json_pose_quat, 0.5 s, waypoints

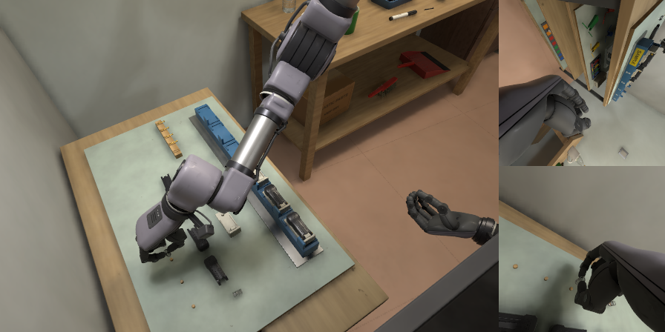R 426 -564 62, 1 -1 -100, 66 -75 1, 0, tips 15 35 108, 22 56 109, 5 44 68, -11 40 60, -27 38 55. L 101 -61 41, -45 -80 40, -12 50 86, 10, tips 15 -34 124, 22 -59 125, 5 -59 125, -12 -60 122, -31 -61 110. Base. Camera 614 -269 707, -57 -25 -78, -34 94 -5
{"right": {"position": [0.426, -0.564, 0.062], "rotation": [0.004, 0.936, 0.351, 0.002], "gripper": 0.000, "thumb": [0.015, 0.035, 0.108], "index": [0.022, 0.056, 0.109], "middle": [0.005, 0.044, 0.068], "ring": [-0.011, 0.040, 0.060], "little": [-0.027, 0.038, 0.055]}, "left": {"position": [0.101, -0.061, 0.041], "rotation": [0.835, 0.496, -0.230, -0.068], "gripper": 0.010, "thumb": [0.015, -0.034, 0.124], "index": [0.022, -0.059, 0.125], "middle": [0.005, -0.059, 0.125], "ring": [-0.012, -0.060, 0.122], "little": [-0.031, -0.061, 0.110]}, "base": [0.000, 0.000, 0.000]}

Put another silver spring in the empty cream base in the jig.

{"right": {"position": [0.314, -0.528, 0.093], "rotation": [0.001, 0.935, 0.355, -0.001], "thumb": [0.016, 0.041, 0.106], "index": [0.021, 0.050, 0.106], "middle": [0.005, 0.044, 0.063], "ring": [-0.011, 0.041, 0.057], "little": [-0.027, 0.039, 0.052]}, "left": {"position": [0.100, -0.061, 0.041], "thumb": [0.015, -0.035, 0.124]}}
